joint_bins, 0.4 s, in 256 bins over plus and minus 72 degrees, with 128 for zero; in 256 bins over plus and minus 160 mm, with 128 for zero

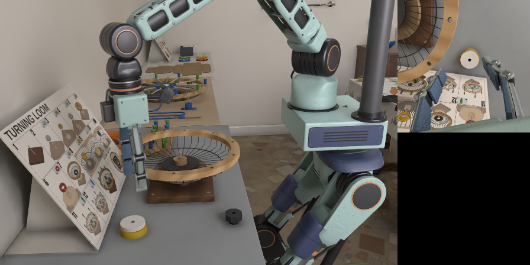R joints -45 46 -15 72 12 64 5, 520 358 131, 0 -1 -100, -40 92 -1, 76. Torso joints 334. Base. Camera 384 1102 487, -1 -94 -34, -100 2 -3

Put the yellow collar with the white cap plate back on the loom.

129 141 131 122 129 122 127 141 128 128 128 128
